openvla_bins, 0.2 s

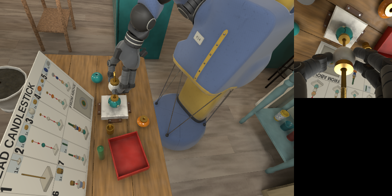R -123 -54 647, -42 68 59, 54 72 -44, 38, tips 0 -31 176, 15 30 178, -15 30 178. Camera 663, 16 -60 -79

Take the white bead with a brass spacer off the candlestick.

133 110 103 127 128 128 39 128 128 128 128 128 128 128 128 128
